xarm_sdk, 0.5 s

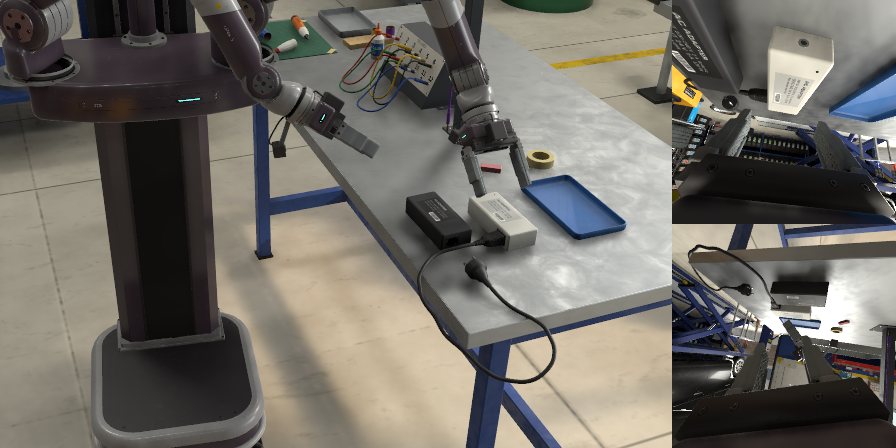R 323 373 191, 18 82 -55, -94 -3 -35, 48. L 339 640 92, 70 13 -71, -19 98 -1, 88. Camera 1734 -12 955, -82 19 -54, 22 98 2
right.set_servo_cartesian([323.0, 372.5, 191.0, -147.7, 49.5, -62.5])
right.set_gripper_position(430)
left.set_servo_cartesian([338.7, 639.6, 91.5, -179.5, 45.0, -168.8])
left.set_gripper_position(795)

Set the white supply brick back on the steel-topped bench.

right.set_servo_cartesian([323.0, 372.7, 191.0, -147.7, 49.5, -62.5])
left.set_servo_cartesian([328.6, 638.8, 150.8, -179.2, 44.9, -168.7])
